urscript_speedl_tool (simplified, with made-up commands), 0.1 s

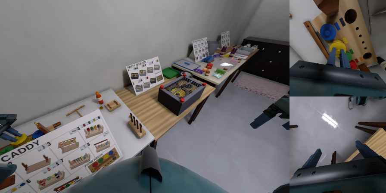R 474 322 193, 0 100 0, -100 0 4, 110. L -641 473 217, 0 100 0, 5 0 -100, 14. Base. Camera 606, 0 67 74, 100 0 0

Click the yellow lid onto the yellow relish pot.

right: speedl(in_tool([0.000, 0.000, 0.000, 0.00, 0.00, 0.00]), a=5)
right: rq_move(0)
left: speedl(in_tool([-0.005, 0.005, 0.041, 0.00, 0.00, 0.00]), a=5)
left: rq_move(254)
set_base([0.000, 0.000, 0.00])
